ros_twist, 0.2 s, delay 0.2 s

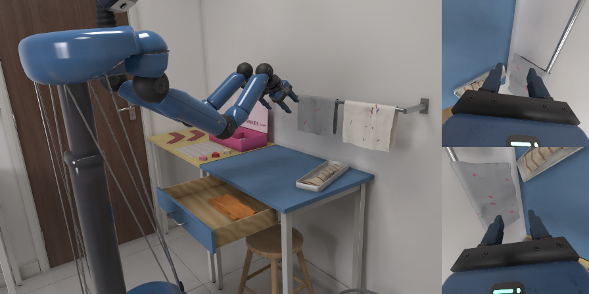R 782 -81 1121, 67 0 -74, -74 0 -67, 52. L 782 58 1122, 67 -1 -74, 74 -1 67, 53. Base. Camera -316 -1302 1431, 48 83 -29, 85 -52 -7

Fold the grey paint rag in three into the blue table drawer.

right_twist: {linear: {x: 0.068, y: 0.005, z: 0.049}, angular: {x: -0.02, y: -0.12, z: 0.00}}
right_gripper: {position: 0.052}
left_twist: {linear: {x: 0.069, y: 0.004, z: 0.051}, angular: {x: -0.02, y: -0.04, z: 0.00}}
left_gripper: {position: 0.054}
cmd_vel: {linear: {x: 0.000, y: 0.000}, angular: {z: 0.00}}
